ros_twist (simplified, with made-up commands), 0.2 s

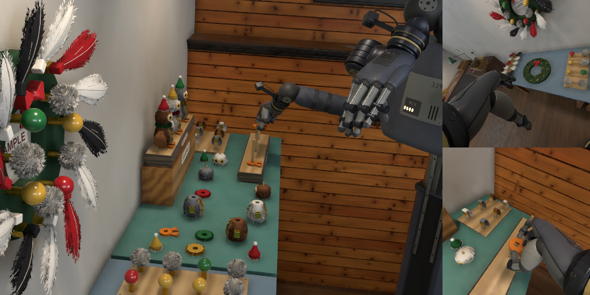R 54 -686 126, 29 -24 -93, -59 -81 2, 19, tips 17 22 107, 17 69 108, 6 44 68, -10 42 61, -21 40 55. L 554 134 482, 0 0 -100, -100 0 0, 96, tips 15 12 123, 21 -106 124, 4 -106 125, -13 -107 122, -28 -104 102. Base. Camera 1332 672 775, -59 -72 -37, -79 62 5

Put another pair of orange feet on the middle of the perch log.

right_twist: {linear: {x: 0.001, y: -0.001, z: -0.018}, angular: {x: 0.00, y: 0.00, z: 0.00}}
right_gripper: {position: 0.017}
right_thumb: {thumb_x: 0.000, thumb_y: 0.000, thumb_z: 0.000}
right_index: {index_x: 0.000, index_y: 0.000, index_z: 0.000}
right_middle: {middle_x: 0.000, middle_y: 0.000, middle_z: 0.000}
right_ring: {ring_x: 0.000, ring_y: 0.000, ring_z: 0.000}
right_little: {little_x: 0.000, little_y: 0.000, little_z: 0.000}
left_twist: {linear: {x: 0.000, y: 0.000, z: 0.000}, angular: {x: 0.00, y: 0.00, z: 0.00}}
left_gripper: {position: 0.096}
left_thumb: {thumb_x: 0.000, thumb_y: 0.000, thumb_z: 0.000}
left_index: {index_x: 0.000, index_y: 0.000, index_z: 0.000}
left_middle: {middle_x: 0.000, middle_y: 0.000, middle_z: 0.000}
left_ring: {ring_x: 0.000, ring_y: 0.000, ring_z: 0.000}
left_little: {little_x: 0.000, little_y: 0.000, little_z: 0.000}
cmd_vel: {linear: {x: 0.000, y: 0.000}, angular: {z: 0.00}}
